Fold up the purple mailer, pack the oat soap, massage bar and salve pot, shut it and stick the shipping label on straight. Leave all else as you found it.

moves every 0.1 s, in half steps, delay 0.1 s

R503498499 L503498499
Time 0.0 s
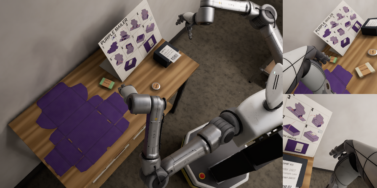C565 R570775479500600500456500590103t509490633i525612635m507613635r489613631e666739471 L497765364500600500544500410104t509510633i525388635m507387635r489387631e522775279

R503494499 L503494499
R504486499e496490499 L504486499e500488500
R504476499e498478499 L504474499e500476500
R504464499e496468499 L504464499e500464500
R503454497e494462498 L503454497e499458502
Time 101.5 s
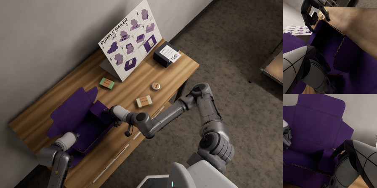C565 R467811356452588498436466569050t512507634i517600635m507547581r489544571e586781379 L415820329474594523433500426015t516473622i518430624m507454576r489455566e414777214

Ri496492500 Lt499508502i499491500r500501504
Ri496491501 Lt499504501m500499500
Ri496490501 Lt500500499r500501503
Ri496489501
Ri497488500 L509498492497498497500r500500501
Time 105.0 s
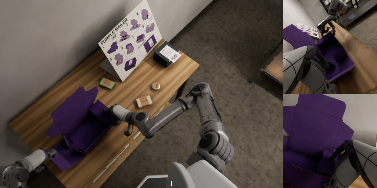C565 R466811357452587499436465569048t512507634i516596635m507547581r489544571e586781379 L399797298504600505438507422030t514482623i516417624m507453580r489457571e407758196

Ri500472498 L504496501
hold
hold
Ri500471497 L504498501
hold
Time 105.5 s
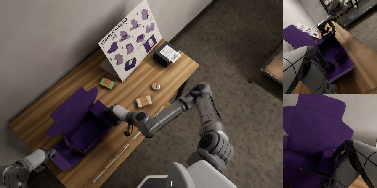C565 R466811357452587499436465569048t512508634i516596635m507547581r489544571e586781379 L399796298504600505438507422030t514482623i516417624m507453580r489457571e407758196

L502500501503500499500
L494510492512500489500
R508522501i500471497e494494504 L485520482523502480500
R506524500i500470497 L482528477529504476500
L482532477531504477500
R508526501 L486538480529502476500
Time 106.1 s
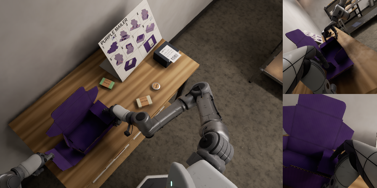C565 R466811357451587499436465569048t512508634i516596635m507547581r489544571e586780379 L397801295518596522439529426030t514482623i516417624m507453580r489457571e411767191

Ri501470497 L486546485529502476500
Ri501469497 L489552488529502476500
R508526501 L494554492527500475500
L505554504525500477500
L518550521524500479500
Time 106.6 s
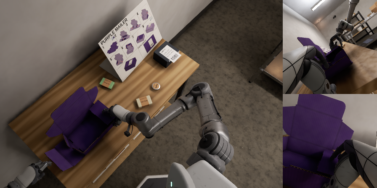C565 R466811357451587500437465569048t512508634i516596635m507547581r489544571e586780379 L394813292539580546448560439030t514482623i516417624m507453580r489457571e418781195

Ri501468497 L540534545522500480500
L557516563518500483500e523540544
L558504566517500487500e521532539
Ri500468496 L549500555515500488500
L537498542515500488500
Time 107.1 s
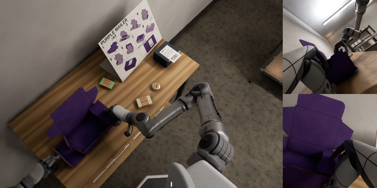C565 R466811357451587500437464569047t512508634i517596635m507547581r489544571e586780379 L404819304550564558459577451030t514482623i516417624m507453580r489457571e424790203

R506526500 L529496533514500490500
L525496525509500492500
L522498522504500495500i500497501
L517496518
L517492518t500501500
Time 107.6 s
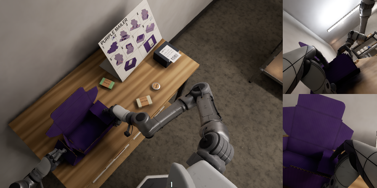C565 R466811357451587500437464569047t512508634i516595635m507547581r489544571e586780379 L412817312555554564465584459030t514481623i517418623m507453580r489457571e428795209

L515484518497500501500i499498501
L516480516496500505500
L511486510
L508494507497500501500t501496499
hold
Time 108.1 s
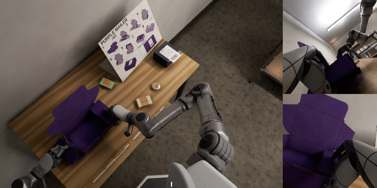C565 R466810358451587500437464569047t511507634i514595635m507547581r489544571e586780379 L414814315554555563464583458034t514485623i516417623m507453580r489457571e427795208

Ri503468496 Lt501494499
Lt501496501i500502501
L504504506497500503500i501506501
L504506506t500497500i501509500
Ri503468496 L505506504494500506500t500495500i500502500
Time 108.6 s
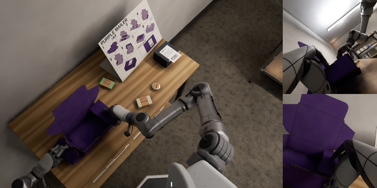C565 R466810358451587501437464569047t511507634i515595635m507547581r489544571e586780379 L414814315554556563464583458034t514486623i516418623m507453580r489457571e427795208

L505506504491500508500t501484498i501509497m500500498r500500498
Rt500500499 L505508504490500509500t503473495i503517494m500500496r500500497
Ri503469496 L503508503490500509500t503466492i504524491r500500497
L503508503490500509500t503467492i504524493m500500497r500500497e489486496
L505508504490500509500t503471492i503518496m500500497r500500497
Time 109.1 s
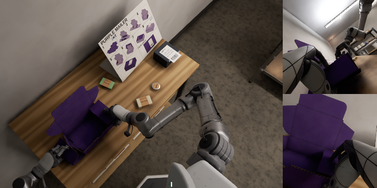C565 R466811357451587500437464569048t512507633i516595635m507547581r489544571e586780379 L414815315552561560461580454029t514484624i518424619m507453577r489457569e427794207

L506506506490500509500t502475492i501507502m500500497r500500497
Rt500501501 L506504506493500508500t502476492i500503504m500500497r500500497
Ri501470497 Lt501477492i499502505m500500497r500499497
Rt500502501 Lt501477492m500500497r500499497
Lt501478492m500500497r500499497
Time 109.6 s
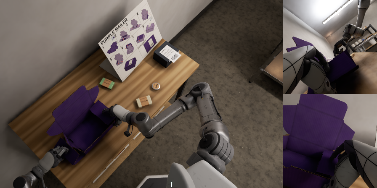C565 R466811358451587500437464569048t511506634i517594635m507547581r489544571e586780379 L413817315549565558458576450015t515477624i520438612m507453572r489456564e425792206

Ri500470497 Lt501480493i499499506m500499497
Rt500502500 L504500506t501482494i499498507r500499498
Ri500470497 Lt501483494i499496507m500499498
Rt500503500i500487500m500500499 Lt501484495m500499499r499498499
Rt500507500i500489500m500500497r500500497 L504502506t501485495i499497505
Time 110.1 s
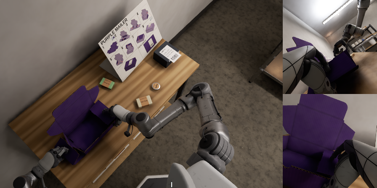C565 R466810357451587500437464569047t511507634i517594635m507547581r489544571e586780379 L413817315549565558458576450016t515477624i521438613m507452568r489455561e425792206

Rt500507500i500491500m500500496 L503506503t500490496i498494506m500500503r500500502
Rt500505500i500490499r500500497 L499510497497500503500t500498498i497486510m500501506r500501506
Rt499501500i499491499m500500497r500500497 L485506482494500504500t499504498i496483509m500503509r501504508
Ri499491499m500500497r500500497 L470498464493500508500t499505499i496482508m500502508r500502508
Rt499499500r500501498 L457484452487500513500t499505499i497484505m500500507r500501506
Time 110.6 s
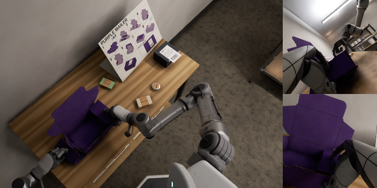C565 R467811357451587499437465569046t512511634i518599634m507547576r489544567e587780379 L411818312549567556457574449023t515478623i518425621m507454575r489456567e425792206

Ri498491500m500499500 L455470447482500515500i498488504
Rt500499500i498491500m500500502r500500502 L467458466477500520500t500501500e463442464
Rt500499500i498493503 L485450489473500523500i500502499
Rt500498500m500500502r500499503 L499444510472500526500i501505498
Rt500497499i498494502m500500504r500499504 L509442524476500528500i501505499
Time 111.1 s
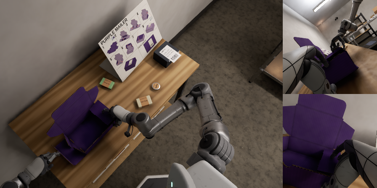C565 R466811357452587499437465569047t512510634i518600634m507547576r489544568e587780379 L403809303536584542446555436032t514482623i516413625m507453580r489456571e417780197

Ri498493501m500500504 L518446535478500528500
Rt500499500i497491501 L523452544479498531500i500501500
Ri497489501 L529464552481498532500
Ri497487501 L536478556481498532500
Ri496486501 L539492560481496532500
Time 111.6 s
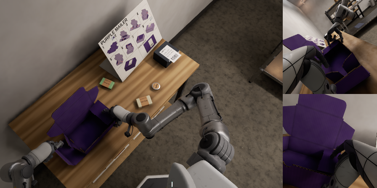C565 R466812357452587499436465569050t512508634i518601635m507547580r489543571e586780379 L408798314507597522435521427031t514482623i516417624m507453580r489456571e408764204

Ri496484501 L538502561481496532500
Ri496483501 L536518556483496532500
Ri496482501 L531536546483496530500
Ri497481500 L523558533485494527500
Ri497480500 L514572520489496521500
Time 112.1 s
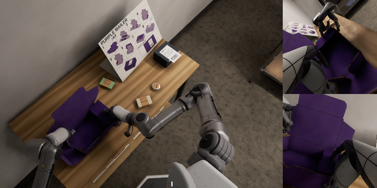C565 R466811357451587499436465569050t512508634i517600635m507547580r489543571e586780379 L414803326482598506436493423031t514482623i516417624m507453580r489456571e407762218

Ri497479500 L508574509493498515500
Ri497478499 L505564504496498507500
Ri497478499 L511540510497500503500
Ri498477499 L520514522
Ri498476499 L525502527
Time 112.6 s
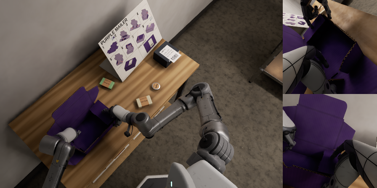C565 R466811357451587499436465569049t512508634i516599635m507547580r489543571e586780379 L416818329473596500439483423031t514482623i516417624m507453580r489456571e411768224

Ri498475499 L525500527
Ri498474498 L521498520
L514498513
Ri499473498 L508498507
Ri499472498 L504490501
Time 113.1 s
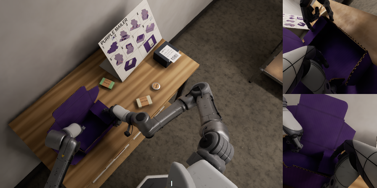C565 R466811357451587499436465569049t512508634i516598635m507547580r489543571e586780379 L421818334473596500439483423031t514482623i516417624m507453580r489456571e413769230

Ri499472498 L503466497502500494500
Ri499471498 L502442494501500490500
Ri500470498 L501420490501502484500
L501408479501502479500
Ri500469497 L486418455501502477500
